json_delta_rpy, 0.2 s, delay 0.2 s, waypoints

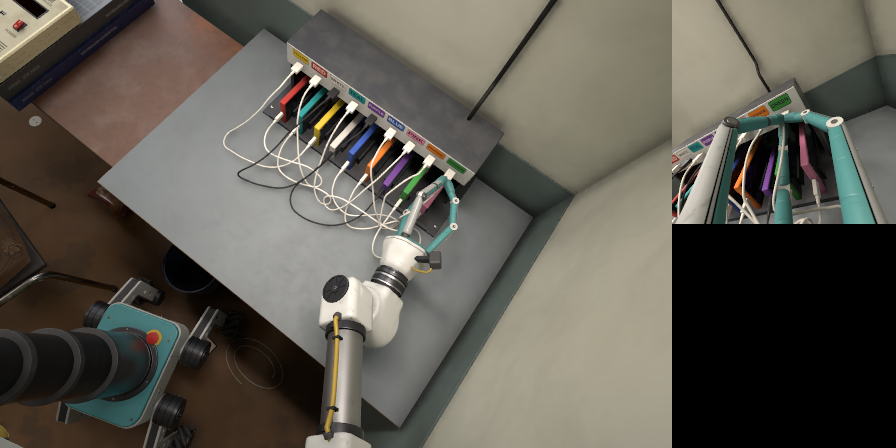R 560 -604 147, 98 -19 -2, -11 -48 -87, 0, tips 0 -5 199, 6 2 198, -6 2 199. Base. Camera 180 -464 841, 32 3 -95, 33 -94 8

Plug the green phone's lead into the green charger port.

{"arm": {"position": {"x": -0.7, "y": -0.6, "z": 1.2}, "rotation": {"roll": 0.1, "pitch": -0.1, "yaw": 0.3}, "grip": 0.18, "thumb": {"thumb_x": 0.0, "thumb_y": 21.5, "thumb_z": -9.1}, "index": {"index_x": -26.6, "index_y": -14.8, "index_z": -12.8}, "middle": {"middle_x": 28.6, "middle_y": -15.4, "middle_z": -14.7}}, "base": {"forward": 0.1, "left": 0.2, "turn_left": 0.0}}
